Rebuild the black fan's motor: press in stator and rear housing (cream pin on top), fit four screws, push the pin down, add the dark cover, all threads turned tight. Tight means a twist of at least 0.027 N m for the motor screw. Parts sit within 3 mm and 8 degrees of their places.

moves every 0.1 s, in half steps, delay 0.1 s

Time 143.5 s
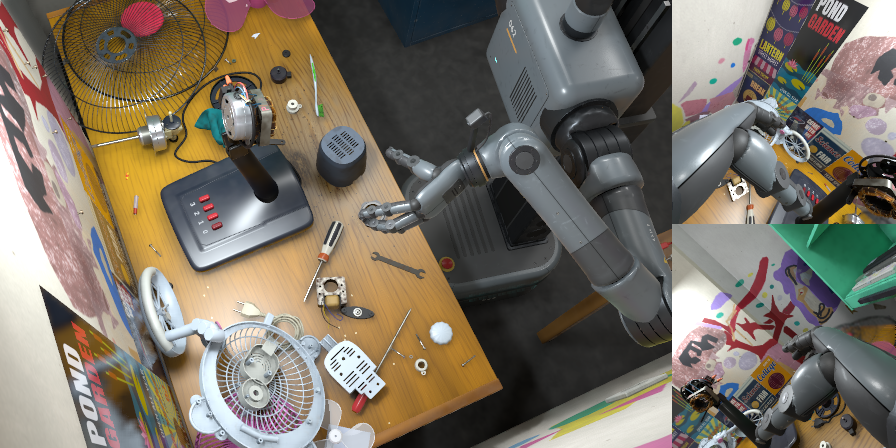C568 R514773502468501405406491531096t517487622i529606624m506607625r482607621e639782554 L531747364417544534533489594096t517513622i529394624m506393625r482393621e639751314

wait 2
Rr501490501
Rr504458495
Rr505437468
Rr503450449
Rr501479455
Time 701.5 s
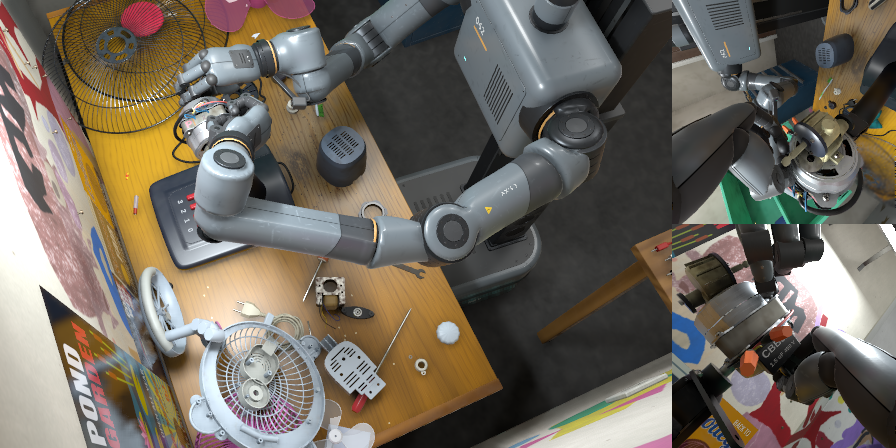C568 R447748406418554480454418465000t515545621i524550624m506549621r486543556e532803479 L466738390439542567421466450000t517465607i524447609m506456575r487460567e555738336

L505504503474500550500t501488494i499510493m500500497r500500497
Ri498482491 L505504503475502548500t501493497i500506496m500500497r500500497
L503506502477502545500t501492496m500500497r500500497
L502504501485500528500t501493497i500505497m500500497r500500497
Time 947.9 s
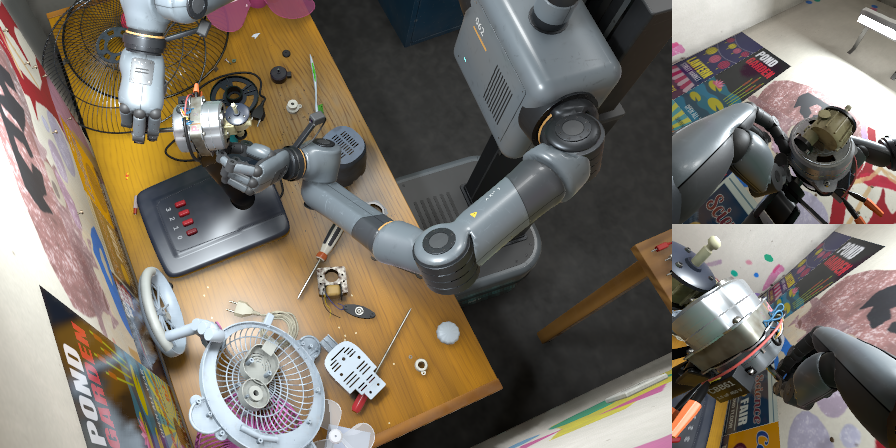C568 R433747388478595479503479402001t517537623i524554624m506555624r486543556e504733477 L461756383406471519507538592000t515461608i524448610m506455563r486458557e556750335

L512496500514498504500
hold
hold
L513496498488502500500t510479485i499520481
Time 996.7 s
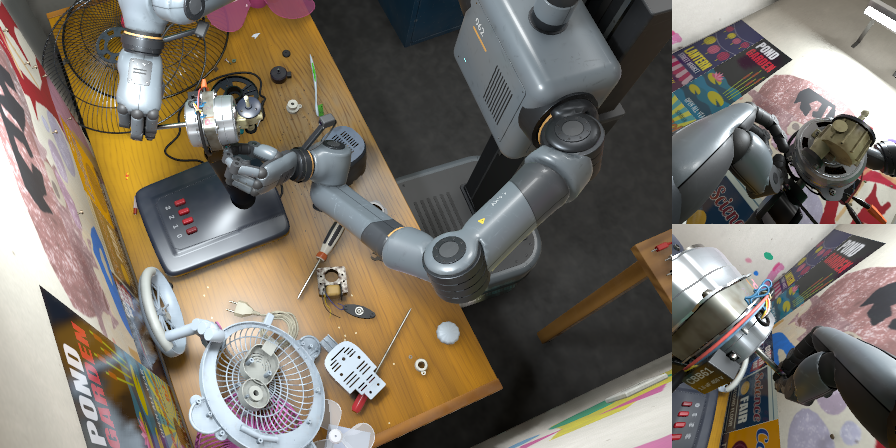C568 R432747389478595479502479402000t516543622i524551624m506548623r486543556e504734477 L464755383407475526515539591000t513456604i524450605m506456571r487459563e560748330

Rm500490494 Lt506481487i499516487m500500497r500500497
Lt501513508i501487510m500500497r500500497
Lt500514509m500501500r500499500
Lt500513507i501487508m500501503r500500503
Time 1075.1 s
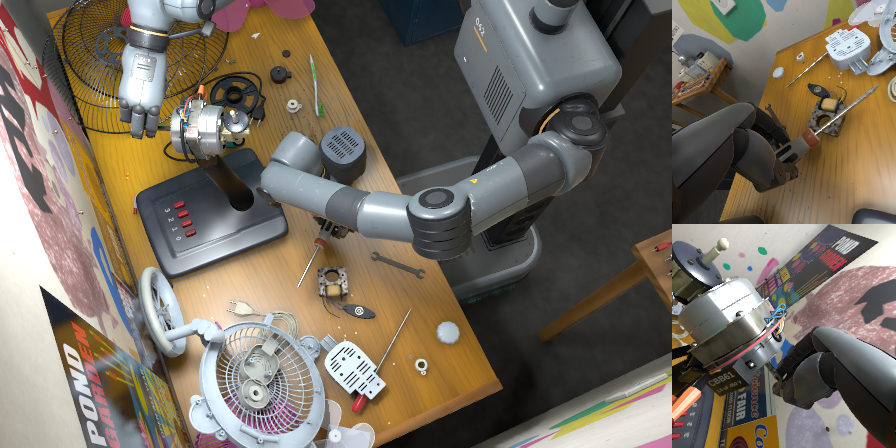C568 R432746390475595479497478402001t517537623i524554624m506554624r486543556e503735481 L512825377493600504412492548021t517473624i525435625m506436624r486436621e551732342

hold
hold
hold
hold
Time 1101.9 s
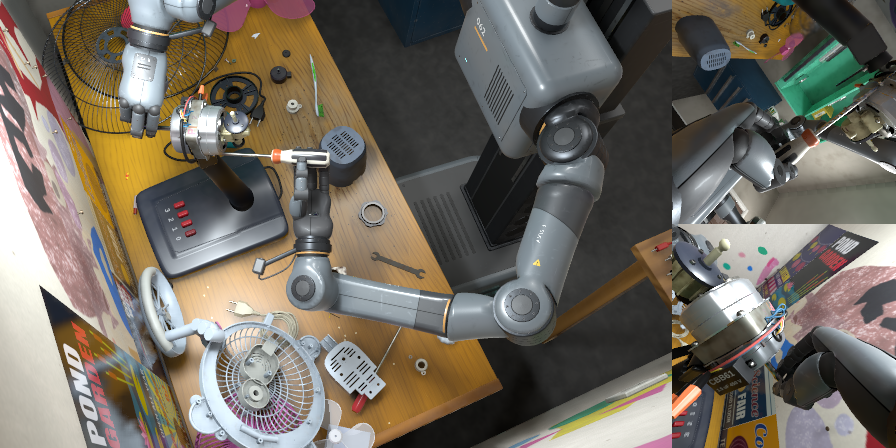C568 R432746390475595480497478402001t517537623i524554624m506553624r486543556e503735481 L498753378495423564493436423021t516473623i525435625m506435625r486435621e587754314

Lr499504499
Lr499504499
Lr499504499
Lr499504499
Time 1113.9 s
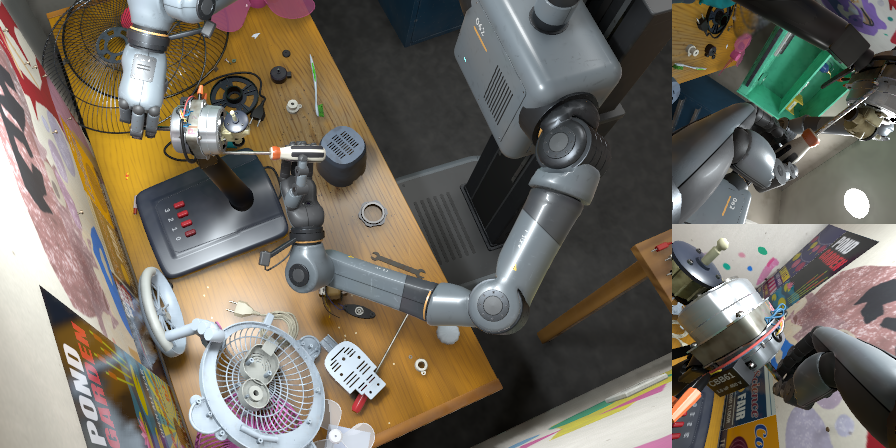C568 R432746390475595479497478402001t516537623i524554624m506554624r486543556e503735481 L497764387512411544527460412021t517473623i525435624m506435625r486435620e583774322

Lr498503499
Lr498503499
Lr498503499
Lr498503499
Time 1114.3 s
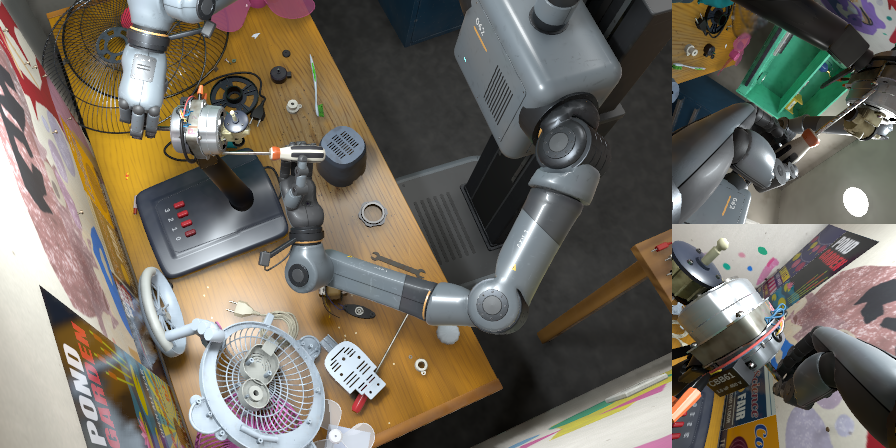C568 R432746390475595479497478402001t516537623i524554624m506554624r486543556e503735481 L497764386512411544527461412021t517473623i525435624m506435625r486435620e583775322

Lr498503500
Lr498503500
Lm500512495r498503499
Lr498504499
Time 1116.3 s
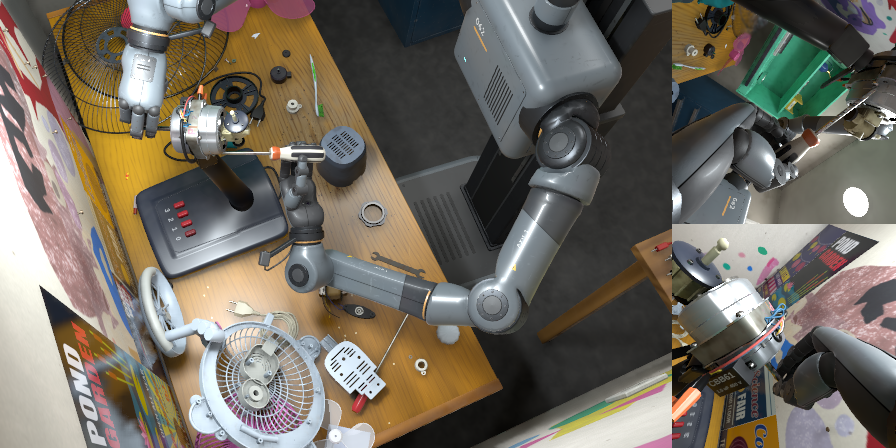C568 R432746390475595479497478402001t516537623i524554624m506554624r486543556e503735481 L497764386512411544527461412021t517473623i525435624m506435625r486435621e583775322

Lr498503499
Lr498504499
Lr498504499
Rt505530486i500490496m500484491 Lr498503499
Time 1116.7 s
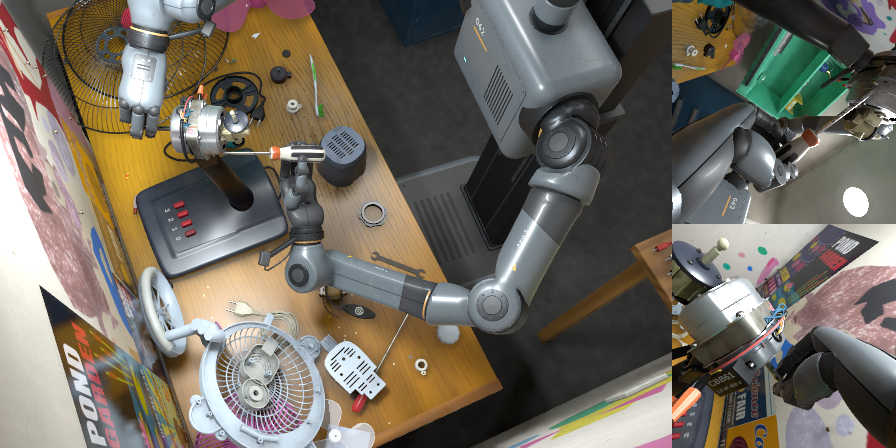C568 R432746390475595479497478402001t516536623i524554624m506554624r486543556e503735481 L497764386512411544527461412021t517473623i525435624m506435625r486435621e583775322

Lr498503499
Lr498503499
Lr498503499
Lr498503499
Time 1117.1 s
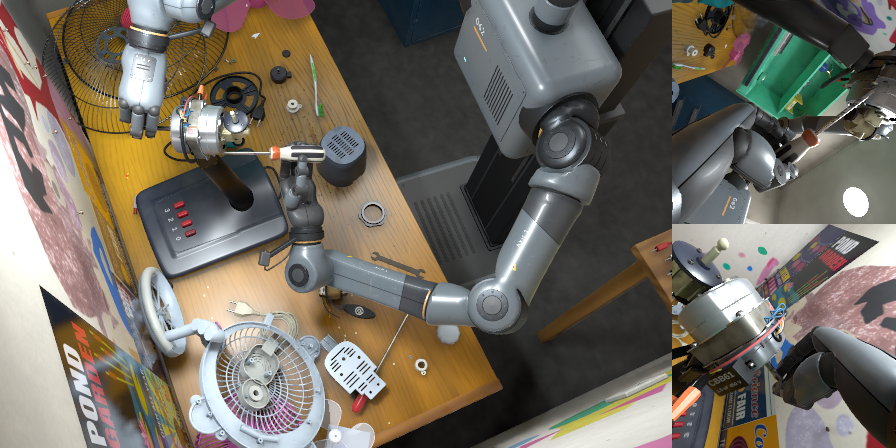C568 R432746390475595479497478402001t517536623i524554624m506553624r486543556e503735481 L497764387512411544527461412021t517473623i525435624m506435625r486435621e583775322

Lr498503499
Lr498503499
Lr498503500
L503498499r498503500
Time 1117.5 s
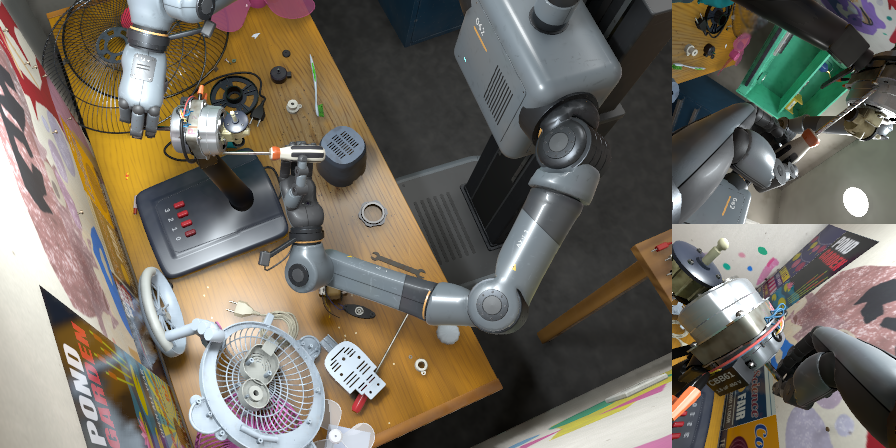C568 R432746390475595479497478402001t517536623i524554624m506553624r486543556e503735481 L497764387512411544527461412021t516472623i525435624m506435625r486435621e583775322

L508496498t506459480r498503499
L510496499r498504499e507490492
L507498500r498504499
Lr498504499
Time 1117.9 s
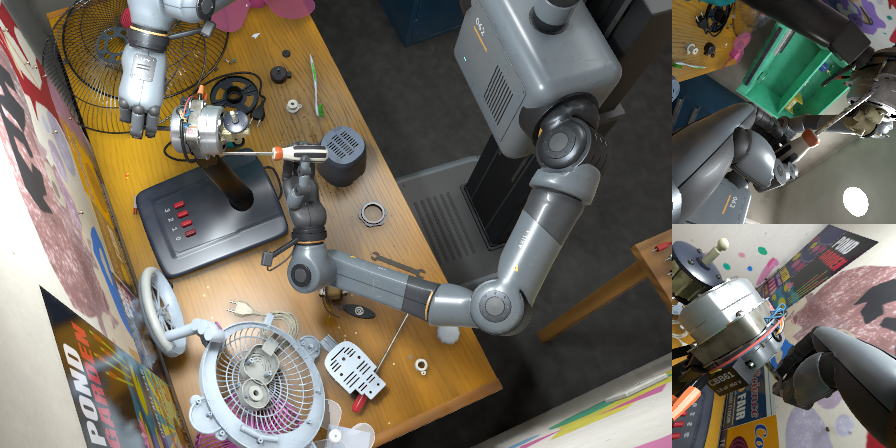C568 R432746390475595479497478402001t517536623i524554624m506553624r486543556e503735481 L498763386512411544527461412021t516473623i525435624m506435625r486435621e584773321

Lr498504499
Lr498504499
Lr498504499
L502498497497502498500r498504499
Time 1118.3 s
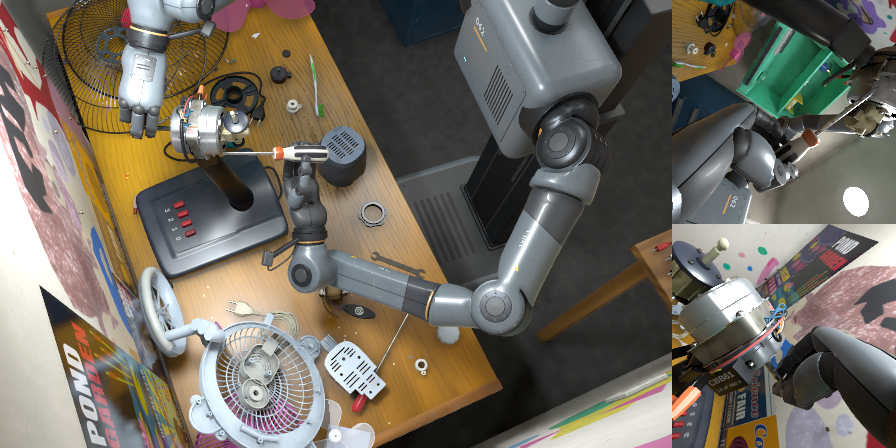C568 R432746390475595479497478402001t517536623i524554624m506553624r486543556e503735481 L498764386512411544527461412021t516473623i525435624m506435625r486435621e584774321

L504492493491504495500r498504499
L506484490486506489500r498504499
L508478484480508483500r498504499
L510474480476512481500r498504499
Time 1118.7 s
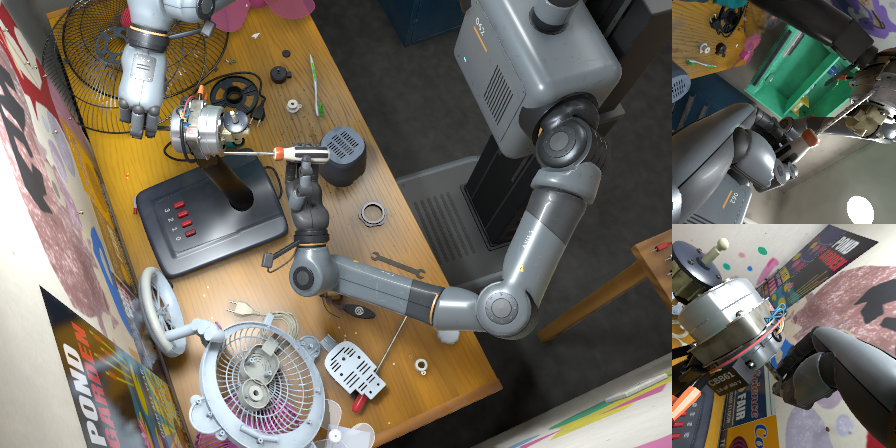C568 R432746390475595479497478402001t517536623i524554624m506553624r486543556e503735481 L499761384507415552520450416021t516473623i525435624m506435625r486435621e586767317

L508474479475512480500r498504499
L508474479474512477500r498504499
L510472480474512477500r498504499
L509472482475512480500r498504499
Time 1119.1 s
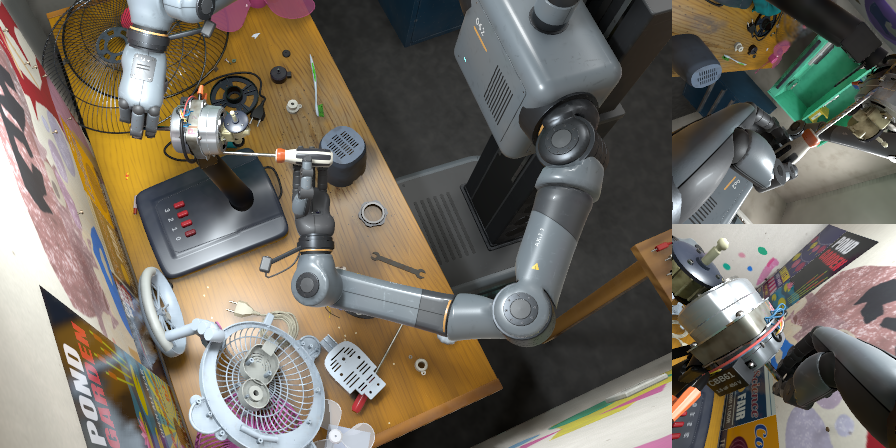C568 R432746390475595479497478402001t517536623i524554624m506553624r486543556e503735481 L500756380499426567503433426021t516473623i525435624m506435625r486435621e589756313

L506476483473512483500r498504499e499448495
L504482486471510490500r498504499e497452498
L501488491468506495500r498504499
L499494497465504500500r498504499
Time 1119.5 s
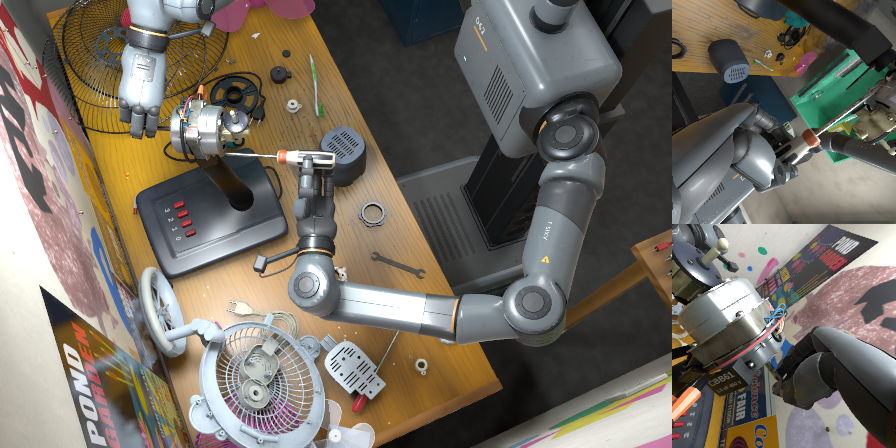C568 R432746390475595479497478402001t517536623i524554624m506553624r486543556e503735481 L501753378499442582492419442021t516473623i525435624m506435625r486435621e589746313

L498496499466502503500r498504499
L498494499466504503500r498504499
L500494500464504502500r498504499
L500494500463504503500r498504499
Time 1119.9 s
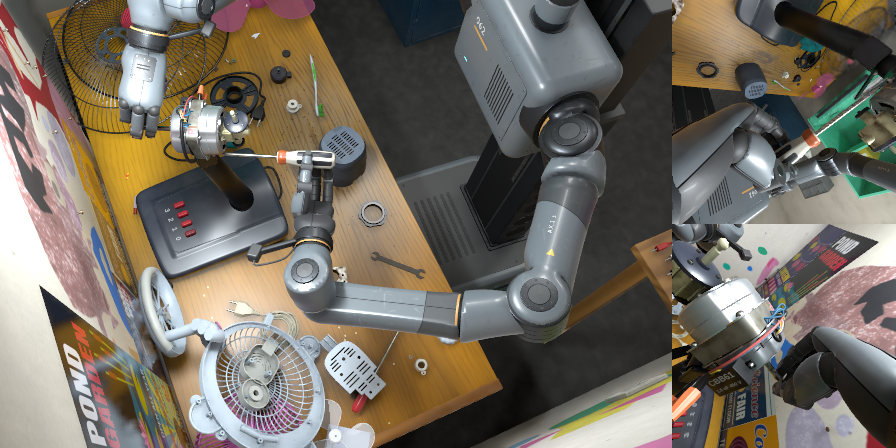C568 R432746390475595479497478402001t517536623i524554624m506553624r486543556e503735481 L501753378502466594492406466021t516473623i525435624m506435625r486435621e588739313

L500494500466504503500r498504499
L498494499466504503500r498504499
Rt503530486 L498494499464502502500r498504499
L500496500471502501500r498504499
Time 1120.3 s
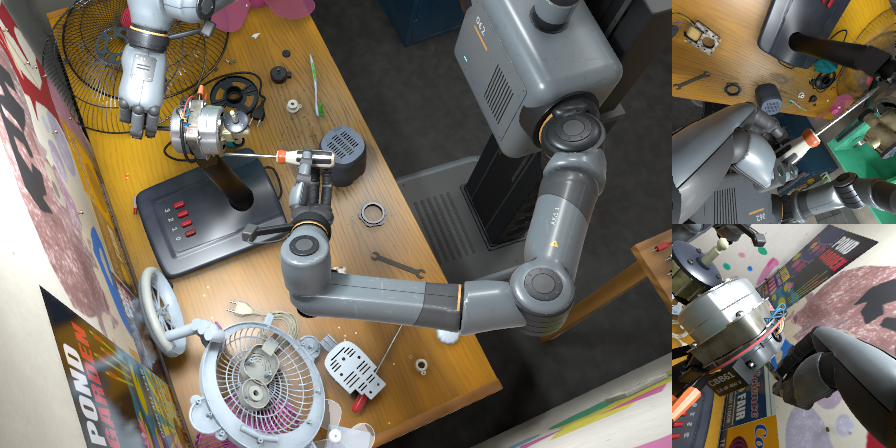C568 R432746390475595479497478402001t517536623i524554624m506553624r486543556e503735481 L500753378505491600493401492021t516473623i525435624m506435625r486435621e586732314

L500498500486502501500r498504499
Lr498504499
L500498500r498504499
Lr498504499
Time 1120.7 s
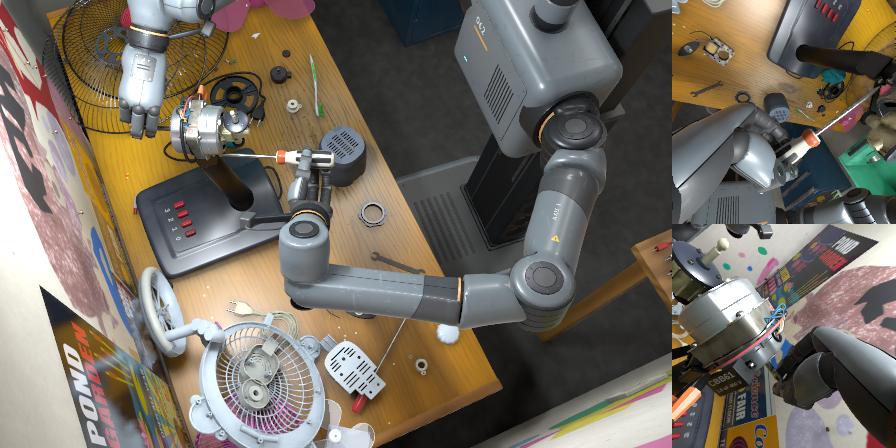C568 R432746390475595479497478402001t517536623i524554624m506554624r486543556e503735481 L500753378506498600494400498021t516473623i525435624m506435625r486435621e585731315

Lr498504499
Lr498504499
Lr498504499
Lr498504499
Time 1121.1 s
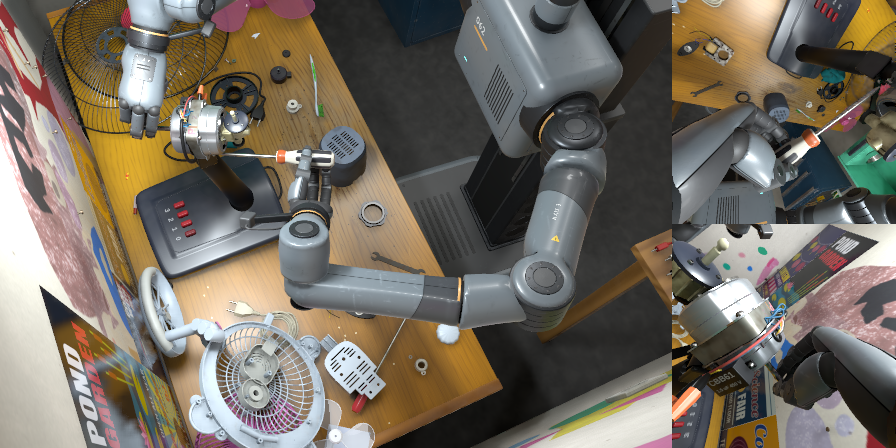C568 R432746390475595479497478402001t517536623i524554624m506554624r486543556e503735481 L500753378506498600494400498021t516473623i525435624m506435625r486435621e585731315

Lr498504499
Lr498504499
Lr498504499
Lr498504499
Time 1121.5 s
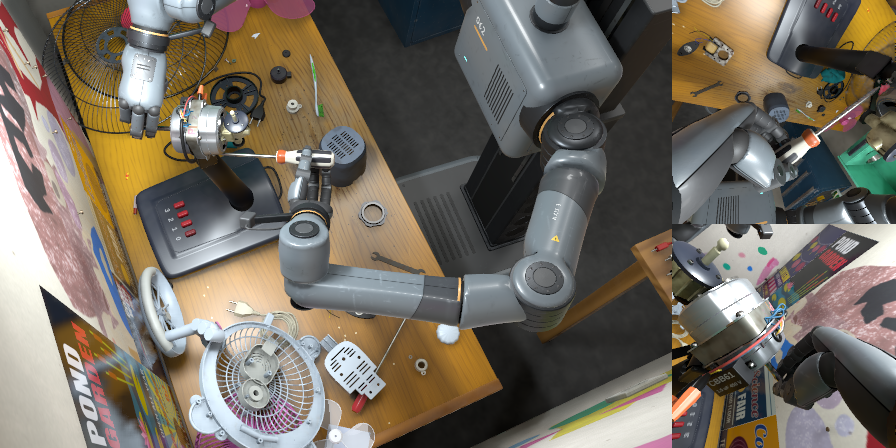C568 R432746390475595479497478402001t517536623i524554624m506554624r486543556e503735481 L500753378506497600494400498021t516473623i525435624m506435625r486435621e585731315

Li498524491r498504499
Lr498504499
Lt507459480r498504499
Li498524490r498504499
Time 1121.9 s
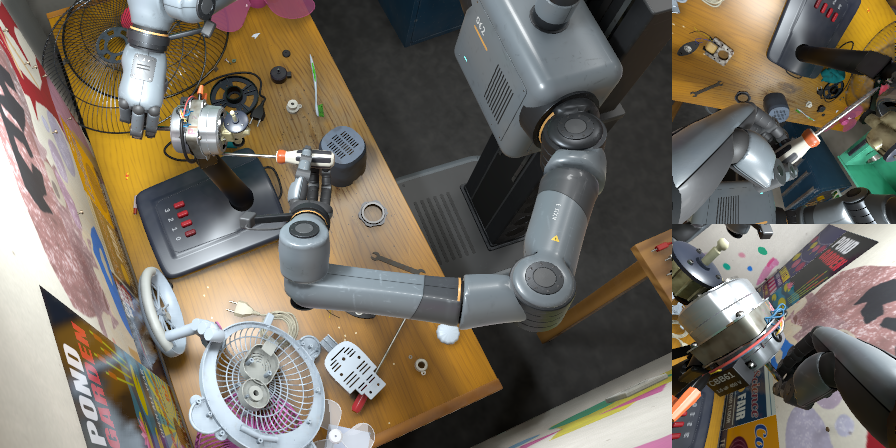C568 R432746390475595479497478402001t517536623i524554624m506554624r486543556e503735481 L500753378506497600494400498021t516472623i525435625m506435625r486435621e585731315

Lr498504499
Lr498504499
Lr498504499
Lr498504499
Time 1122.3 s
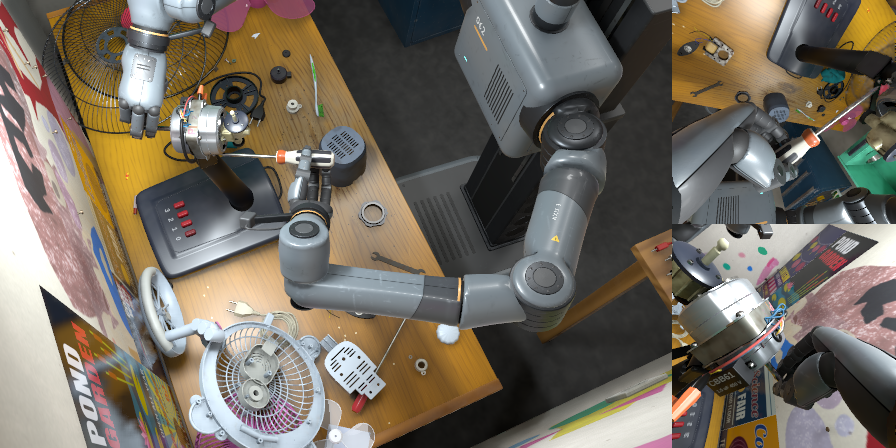C568 R432746390475595479497478402001t517536623i524554624m506554624r486543556e503735481 L500753378506497600494400498021t517473623i525435624m506435625r486435621e585731315

Lr498504499
Lr498504499
Lr498504499
Lr498504499
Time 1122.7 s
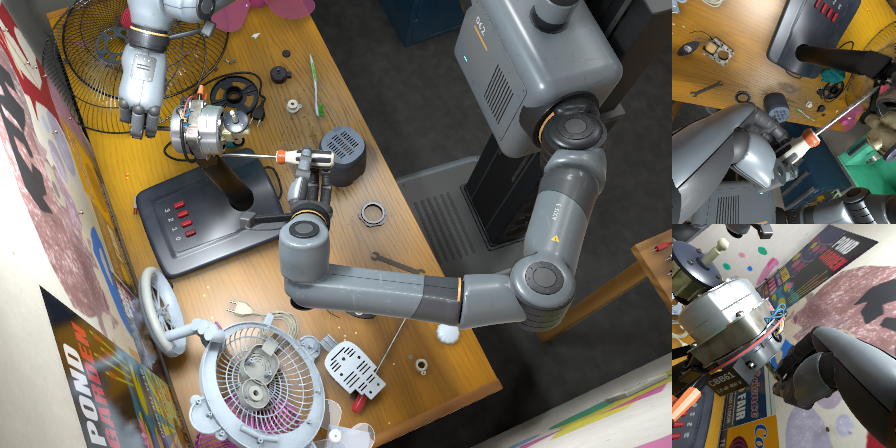C568 R432746390475595479497478402001t517536623i524554624m506554624r486543556e503735481 L500753378506497600494400498021t517473623i525435624m506435625r486435621e585731315

Lr498504499
Lr498504499
Lr498504499
Lr498504499
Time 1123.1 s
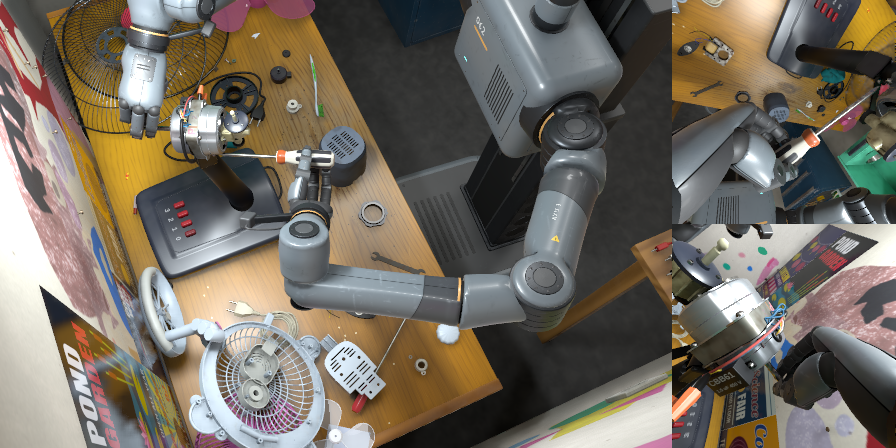C568 R432746390475595479497478402001t517536623i524554624m506554624r486543556e503735481 L500753378506497600494400498021t517473623i525435624m506435625r486435621e585731315

Lr498504499
Lr498504499
Lr498504499
Lr498504499
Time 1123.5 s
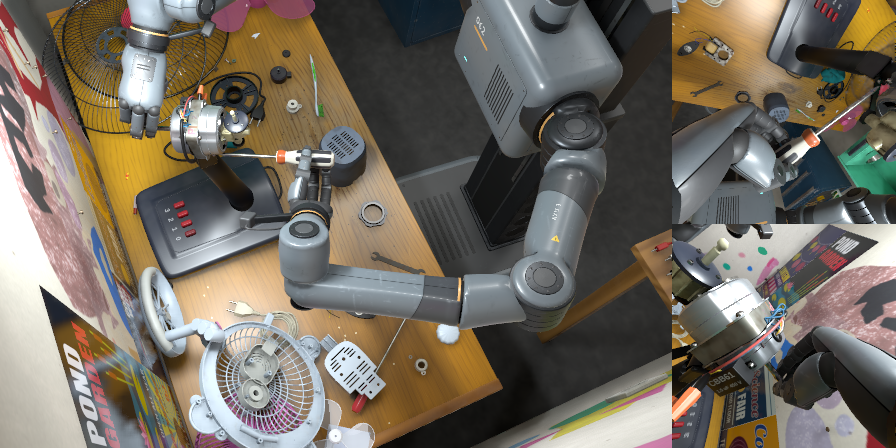C568 R432746390475595479497478402001t517536623i524554624m506554624r486543556e503735481 L500753378506497600494400498021t517473623i525435624m506435625r486435621e585731315

Lr498504499
Lr498504499
Lr498504499
Lr498504499
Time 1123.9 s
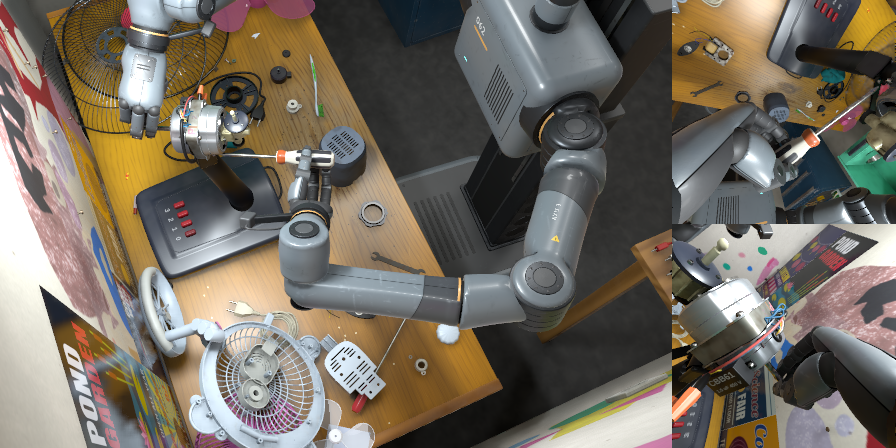C568 R432746390475595479497478402001t517536623i524554624m506554624r486543556e503735481 L500753378506497600494400498021t517473623i525435624m506435625r486435621e585731315

Lr498504499
Lr498504499
Lr498504499
Lr498504499
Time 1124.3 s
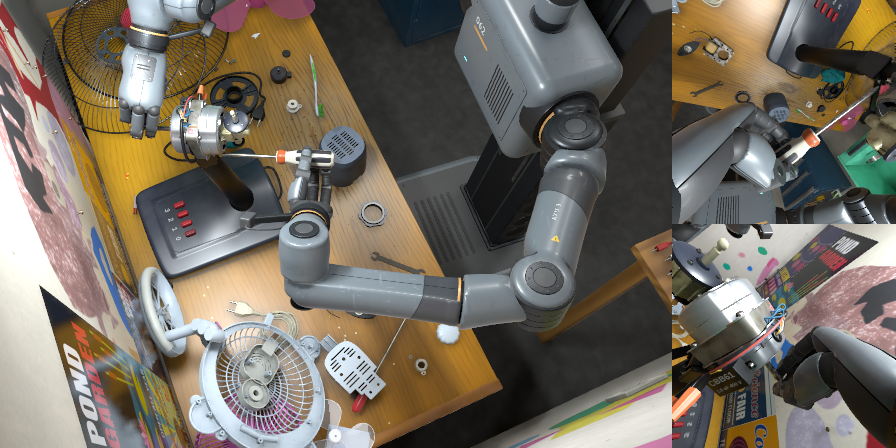C568 R432746390475595479497478402001t517536623i524554624m506554624r486543556e503735481 L500753378506497600494400498021t517473623i525435624m506435625r486435621e585731315

Lr498504499
Lr498504499
Lr498504499
Lr498504499
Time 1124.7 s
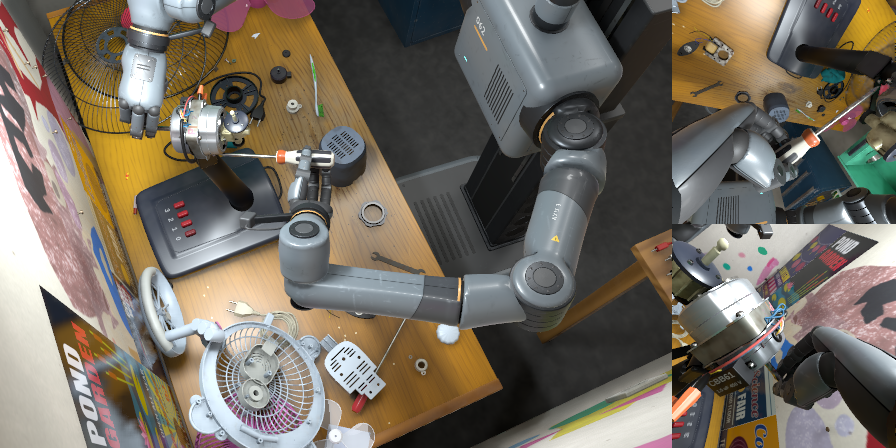C568 R432746390475595479497478402001t517536623i524554624m506554624r486543556e503735481 L500753378506497600494400498021t517473623i525435624m506435625r486435621e585731315

Lr498504499
Lr498504499
L497500501r498504499
L493500500r498504499
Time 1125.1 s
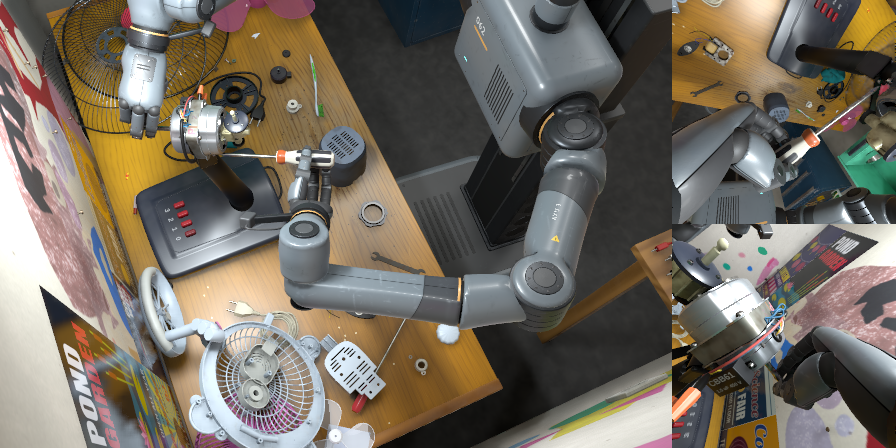C568 R432746390475595479497478402001t516536623i524554624m506554624r486543556e503735481 L500753378506497600494400498021t517473623i525435624m506435625r486435621e585731315

L493500500r498504499
Lr498504499
Lr498504499
Lr498504499
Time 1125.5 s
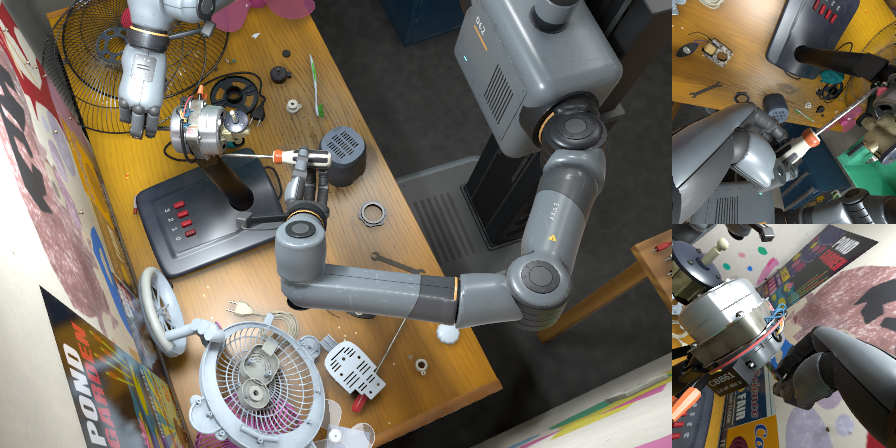C568 R432746390475595479497478402001t516536623i524554624m506554624r486543556e503735481 L499753378506497600494400498021t517473623i525435624m506435625r486435621e584731315

Lt506459480r498504499
Lr498504499
Lr498504499
L499498502r498504499
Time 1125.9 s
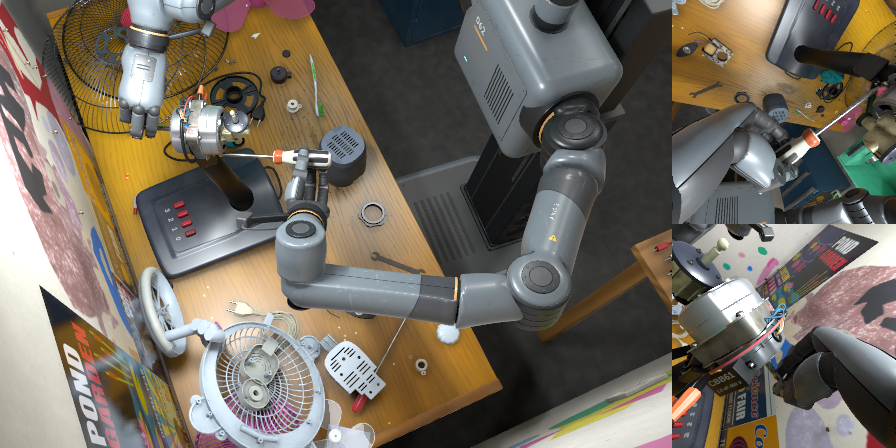C568 R432746390475595479497478402001t517536623i524554624m506554624r486543556e503735481 L499753378506497600494400498021t516473623i525435624m506435625r486435621e584731315

Lr498504499
L499496502r498504499
Lr498504499
Lr498504499
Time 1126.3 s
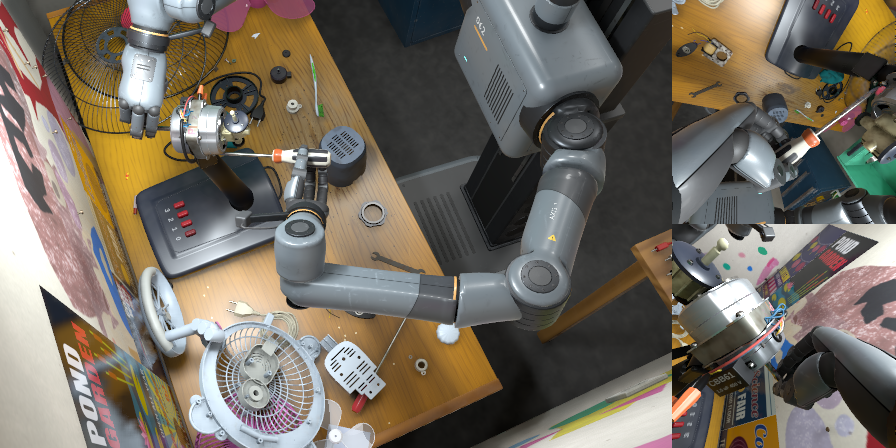C568 R432746390475595479497478402001t517536623i524554624m506554624r486543556e503735481 L499753378506497600494400498021t516473623i525435624m506435625r486435621e584731316

L500500500r498504499
Lr498504499
Lr498504499
Lr498504499
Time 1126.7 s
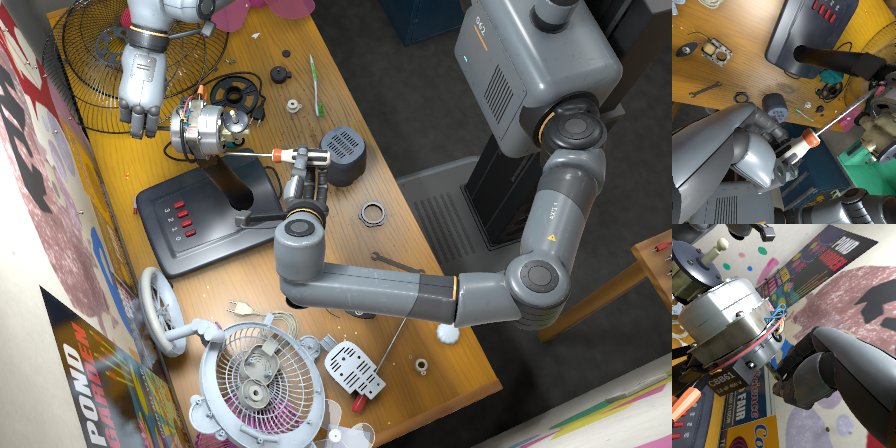C568 R432746390475595479497478402001t517536623i524554624m506554624r486543556e503735481 L498753378506497600494400498021t516473623i525435624m506435625r486435621e583731316

L500498500r498504499
L498498499r498504499
L497498501r498504499
L497500501r498504499
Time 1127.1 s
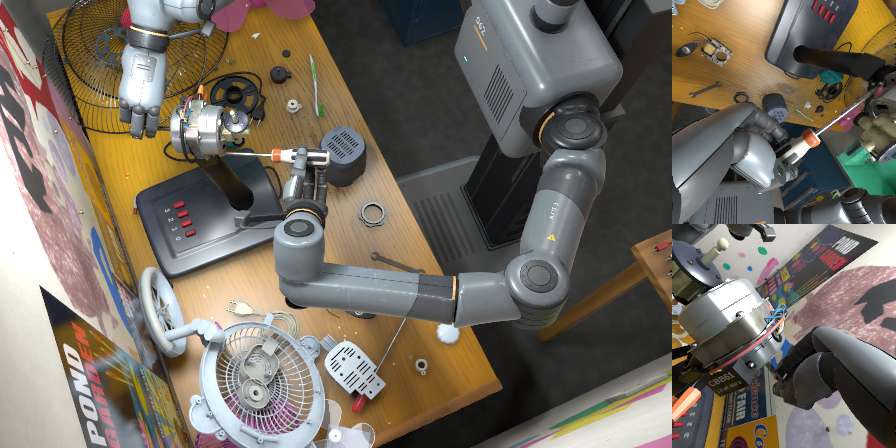C568 R432746390475595479497478402001t517536623i524554624m506554624r486543556e503735481 L498753378506497600494400498021t516473623i525435624m506435625r486435621e583731316

Lr498504499
Lr498504499
Lr498504499
Lr498504499
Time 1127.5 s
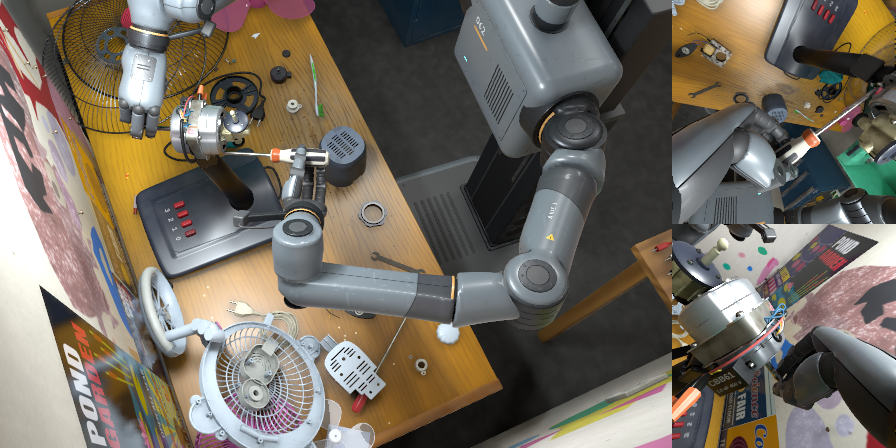C568 R432746390475595479497478402001t517536623i524554624m506554624r486543556e503735481 L498753378506497600494400498021t516473623i525435624m506435625r486435621e583731316

Lr498504499
Lr498504499
Lr498504499
Lr498504499
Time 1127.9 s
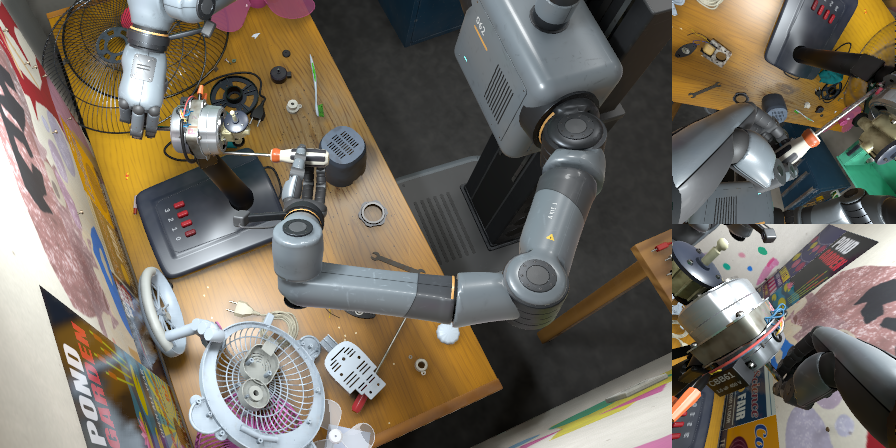C568 R432746390475595479497478402001t517536623i524554624m506554624r486543556e503735481 L498753378506497600494400498021t516473623i525435624m506435625r486435621e583731316

Lr498504499
Lr498504499
L503498499r498504499
L510498499r498504499e510490499
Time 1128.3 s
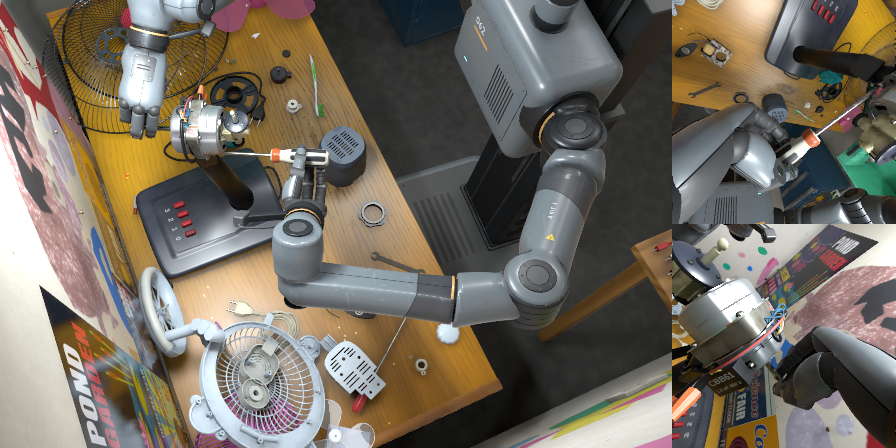C568 R432746390475595479497478402001t517536623i524554624m506554624r486543556e503735481 L498753378506497600494400498021t516473623i525435624m506435625r486435621e583731316

L512498500r498504499
Lr498504499
Lr498504499
Lr498504499
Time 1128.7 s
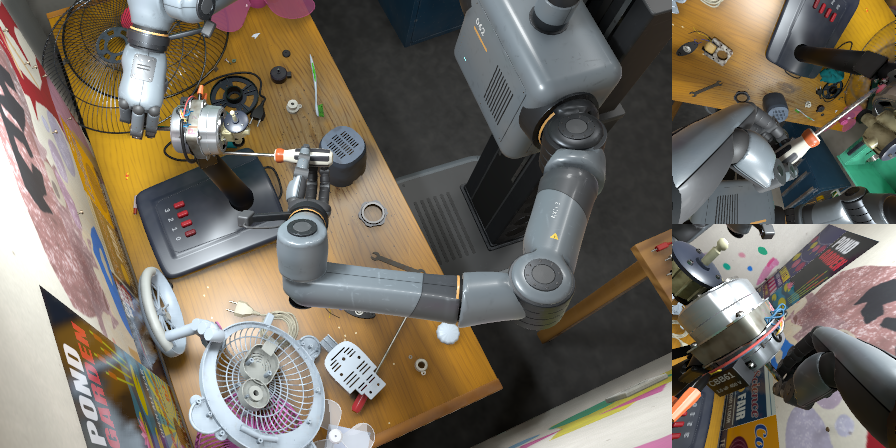C568 R432746390475595479497478402001t516536623i524554624m506554624r486543556e503735481 L499752378506497600494400498021t516473623i525435624m506435625r486435621e584730316

Lr498504499
L501500498r498504499
Rt505530486m500483490 L499500495r498504499
L497500493r498504499
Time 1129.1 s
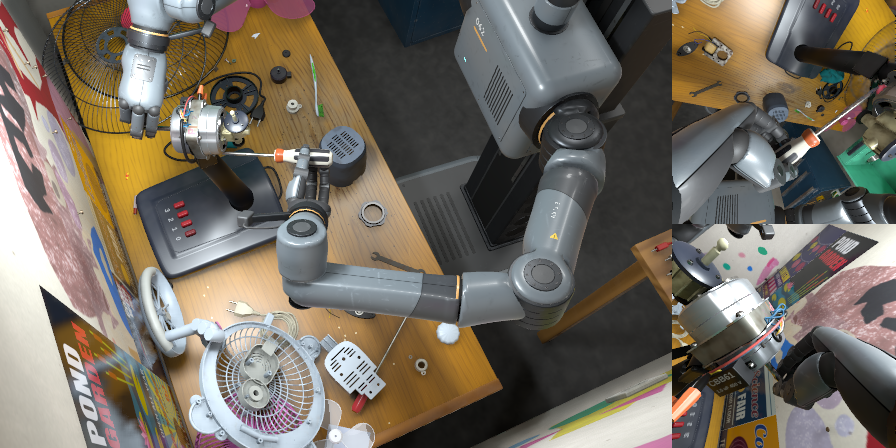C568 R432746390475595479497478402001t517536623i524554624m506554624r486543556e503735481 L499752378506497600494400498021t516473623i525435624m506435625r486435621e584730316

Lr498504499
Lr498504499
Lr498504499
Lr498504499
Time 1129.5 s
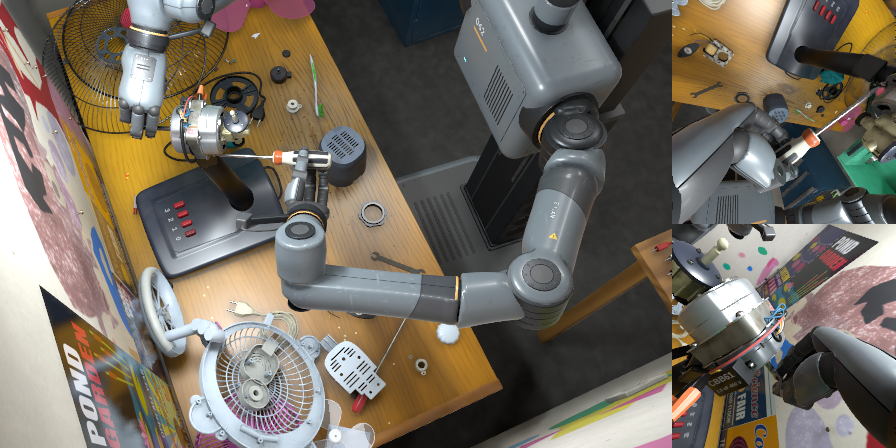C568 R432746390475595479497478402001t517536623i524554624m506553624r486543556e503735481 L499753377506497600494400498021t516473623i525435624m506435625r486435621e584730316

Lr498504499
Lr498504499
Lr498504499
L499500502r498504499
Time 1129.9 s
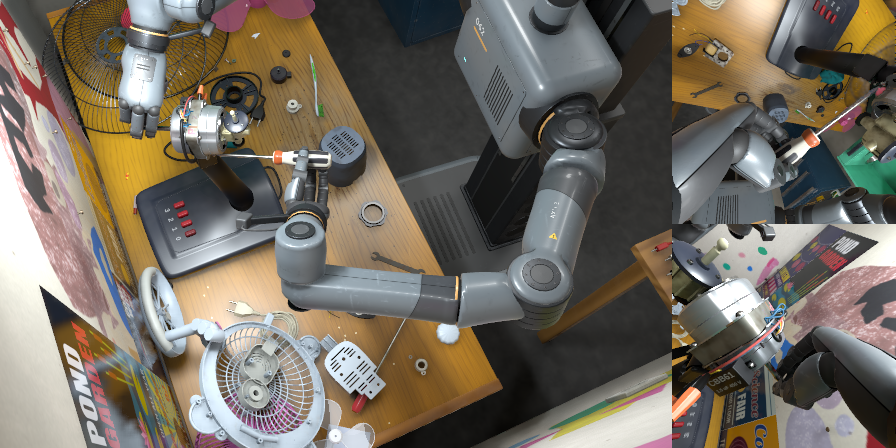C568 R432746390475595479497478402001t517536623i524554624m506553624r486543556e503735481 L499753377506497600494400498021t516473623i525435624m506435625r486435621e584730316

L496500502r498504499
Lr498504499
L498498499r498504499
Lt507459480r498504499
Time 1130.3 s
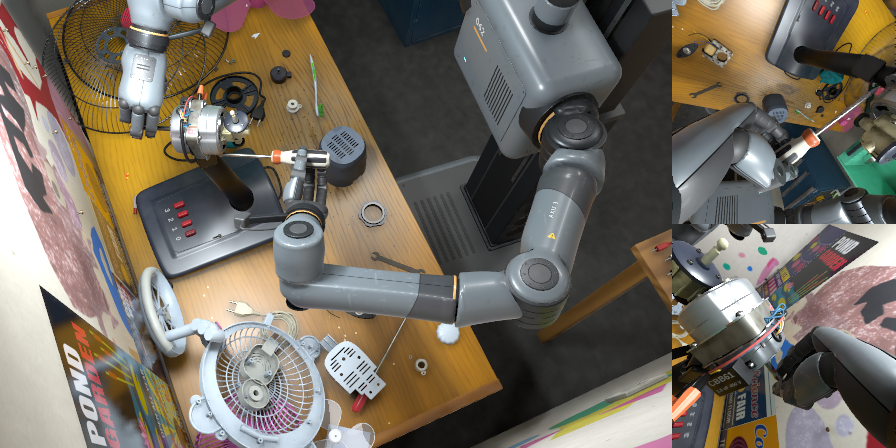C568 R432746390475595479497478402001t517536623i524554624m506553624r486543556e503735481 L498753377506497600494400498021t516473623i525435624m506435625r486435621e583730316

Lr498504499
Lr498504499
Lr498504499
Lr498504499
